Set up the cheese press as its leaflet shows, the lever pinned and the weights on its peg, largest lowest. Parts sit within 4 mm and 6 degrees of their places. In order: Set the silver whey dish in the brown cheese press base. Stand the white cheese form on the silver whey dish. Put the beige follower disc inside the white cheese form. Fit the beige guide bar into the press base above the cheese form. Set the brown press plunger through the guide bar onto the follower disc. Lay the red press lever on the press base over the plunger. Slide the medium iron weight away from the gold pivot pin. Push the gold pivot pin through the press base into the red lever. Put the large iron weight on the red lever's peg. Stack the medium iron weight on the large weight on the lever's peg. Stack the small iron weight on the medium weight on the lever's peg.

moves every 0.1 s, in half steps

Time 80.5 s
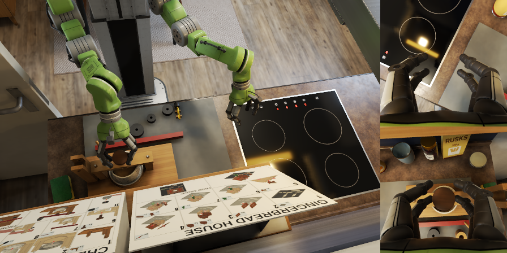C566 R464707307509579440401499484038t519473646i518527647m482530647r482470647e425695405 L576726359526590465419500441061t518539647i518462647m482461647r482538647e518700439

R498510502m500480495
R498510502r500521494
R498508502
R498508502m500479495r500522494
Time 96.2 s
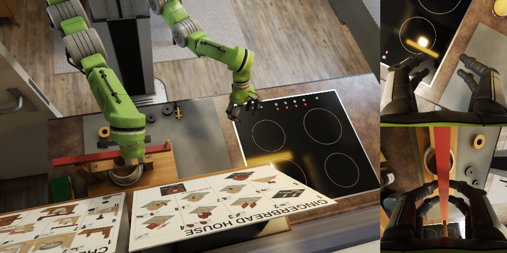C566 R475703313495600508481491598013t519485646i518515645m482515646r482485646e442655375 L576726360526590465419500441061t518539647i518462647m482461647r482538647e518701439

R496512502
R494512503
R494512503
R494512503
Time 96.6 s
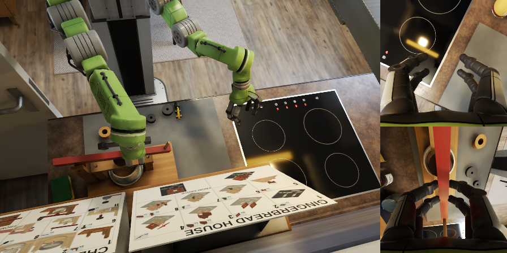C566 R475705313495600508481491598013t519486646i518515645m482515646r482485646e442657375 L576726360526590465419500441061t518539647i518462647m482461647r482538647e518701439

hold
hold
R496500502
hold
hold
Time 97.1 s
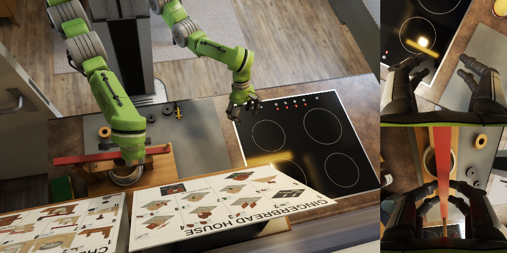C566 R475706313494600508481491598013t519486646i518515645m482515646r482485646e442657375 L576726360526590465419500441061t518539647i518462647m482461647r482538647e518701439

R496496502499500494500
R496490502
R496490502497498492500
R498490502493498493500
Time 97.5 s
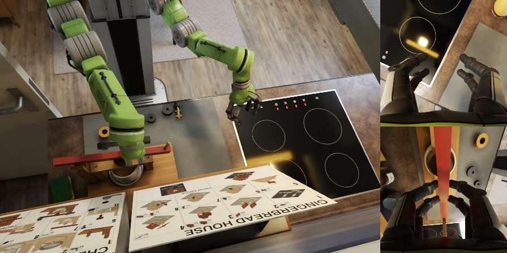C566 R475705313497600506480493598013t519486646i518515645m482515646r482485646e441658375 L576726359526590465419500441061t518539647i518462647m482461647r482538647e518701439

R498494504493500491500
R498496504495500492500
hold
Rm500472485r500527486
hold
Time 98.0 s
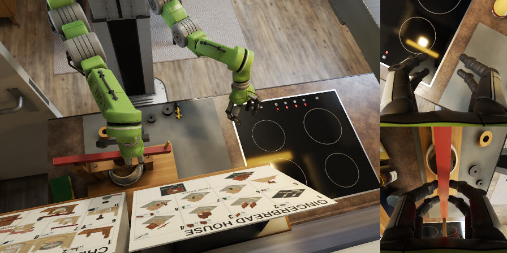C566 R476704313499600503480497598013t519486646i518515645m482515646r482485646e440661377 L576726359526590465419500441061t518539647i518462647m482461647r482538647e518701439

hold
R498494502
R498492502500498496500
R498492502
R498494502
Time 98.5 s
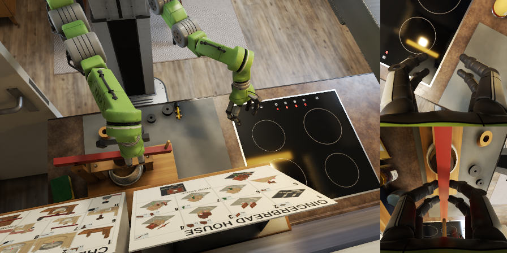C566 R476703313499600503480497598013t519486646i518515645m482515646r482485646e440660377 L576726360526590465419500441061t518539647i518462647m482461647r482538647e518701439

hold
hold
hold
hold
